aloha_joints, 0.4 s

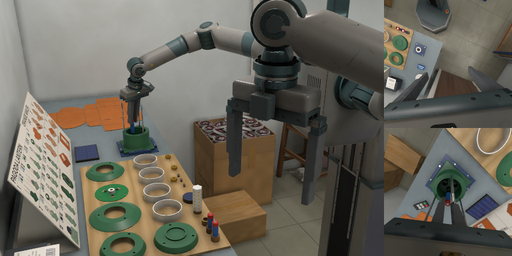R joints 103 73 -124 80 -95 64 -112, 574 -698 130, 12 -20 -97, 85 53 -1, 17. L joints 126 72 -100 106 -72 110 -111, 478 476 438, 0 0 -100, -54 84 0, 128. Torso joints 764. Base. Camera 748 1001 770, -24 -90 -38, -96 27 -2
[2.201, 1.261, -1.738, 1.858, -1.259, 1.924, -1.929, 1.00, 1.806, 1.273, -2.171, 1.402, -1.663, 1.121, -1.961, 0.13, 0.764, 0.000, 0.000, 0.000]

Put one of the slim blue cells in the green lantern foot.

[2.201, 1.262, -1.738, 1.858, -1.259, 1.924, -1.929, 1.00, 1.695, 1.243, -2.176, 1.362, -1.660, 1.007, -1.944, 0.00, 0.764, 0.000, 0.000, 0.000]
